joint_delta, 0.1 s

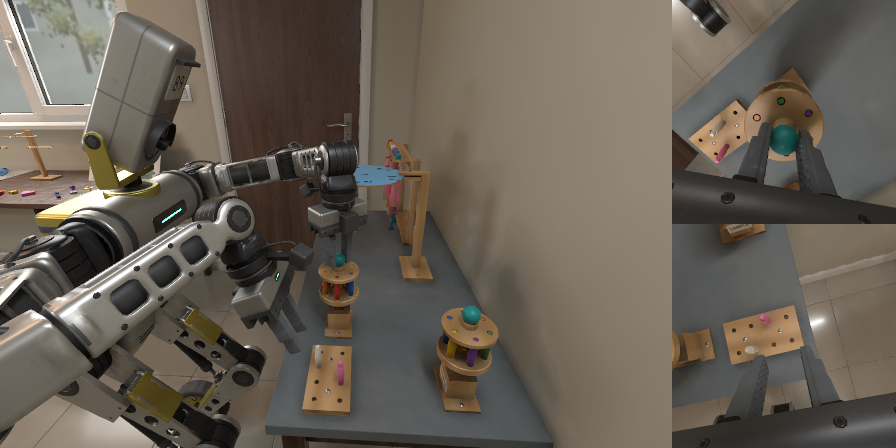R joints 102 61 -83 125 -97 90 64, 427 -222 153, 40 0 -92, 0 -100 0, 34. L joints 101 2 -80 66 -84 104 -164, 478 -29 176, 0 0 -100, 76 65 0, 25. Torso joints 238. Base. Camera 527 -586 513, -9 90 -42, 100 9 -1

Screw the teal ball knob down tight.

L500500500500500500500510 B500500500
